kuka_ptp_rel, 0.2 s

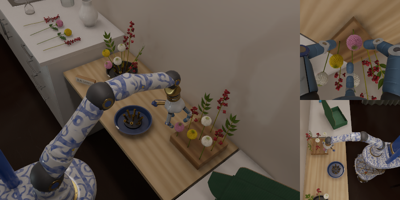R joints -6 40 -8 70 -5 62 -13, 656 -25 981, 14 -17 -98, 95 29 9, 62, tips 0 -39 141, 33 19 141, -34 20 141. Torso joints 507. Base. Camera 39 -532 1911, 46 53 -72, 79 -60 6

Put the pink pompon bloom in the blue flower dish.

PTP_REL {A1 -0.21, A2 0.83, A3 -0.14, A4 -0.86, A5 -0.06, A6 0.11, A7 0.70}
GRIP(62.3)
